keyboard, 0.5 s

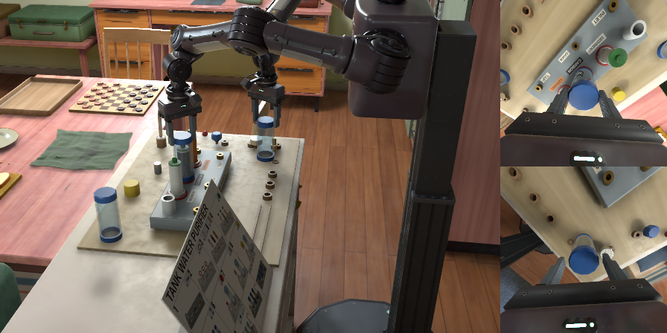R 46 777 1701, 0 100 0, -78 1 63, 71. L -195 740 1499, 0 100 1, -85 1 -53, 57. Base. Camera 922, 0 49 87, 100 0 0

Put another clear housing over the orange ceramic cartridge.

R> f6 L> a1 i1 e62 x2
